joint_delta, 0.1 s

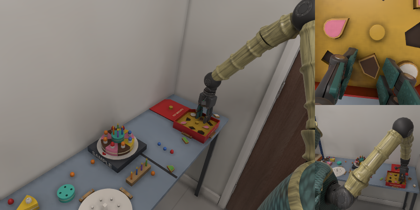R joints 151 30 -19 109 -27 -35 87, 612 -560 45, 0 0 -100, 99 -10 0, 43. Torso joints 509. Base. Camera 224 387 714, 51 -67 -53, -75 -65 10

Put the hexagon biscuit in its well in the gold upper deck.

R503499499501501497499500 B500500500
